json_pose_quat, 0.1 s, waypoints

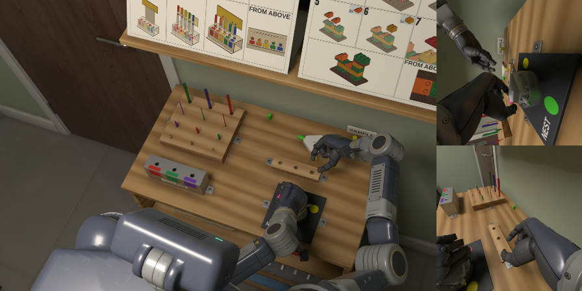R 586 -80 78, -40 41 -82, 71 71 0, 14, tips 16 26 124, 15 68 126, 6 43 74, -10 40 66, -22 39 60. L 466 -16 42, 36 59 -72, -88 46 -7, 11, tips 15 -29 124, 15 -66 125, 6 -44 73, -10 -41 65, -21 -39 59. Base. Camera -105 -265 1445, 41 30 -86, 38 -91 -14
{"right": {"position": [0.586, -0.080, 0.078], "rotation": [0.278, -0.365, -0.881, -0.117], "gripper": 0.014, "thumb": [0.016, 0.026, 0.124], "index": [0.015, 0.068, 0.126], "middle": [0.006, 0.043, 0.074], "ring": [-0.010, 0.040, 0.066], "little": [-0.022, 0.039, 0.060]}, "left": {"position": [0.466, -0.016, 0.042], "rotation": [0.333, -0.492, 0.787, 0.164], "gripper": 0.011, "thumb": [0.015, -0.029, 0.124], "index": [0.015, -0.066, 0.125], "middle": [0.006, -0.044, 0.073], "ring": [-0.010, -0.041, 0.065], "little": [-0.021, -0.039, 0.059]}, "base": [0.000, 0.000, 0.000]}

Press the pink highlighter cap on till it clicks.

{"right": {"position": [0.583, -0.079, 0.078], "rotation": [0.280, -0.378, -0.875, -0.115], "gripper": 0.015, "thumb": [0.015, 0.025, 0.125], "index": [0.015, 0.068, 0.125], "middle": [0.006, 0.044, 0.074], "ring": [-0.010, 0.040, 0.067], "little": [-0.021, 0.040, 0.060]}, "left": {"position": [0.468, -0.014, 0.054], "index": [0.015, -0.064, 0.125], "middle": [0.006, -0.043, 0.074], "little": [-0.021, -0.039, 0.060]}}
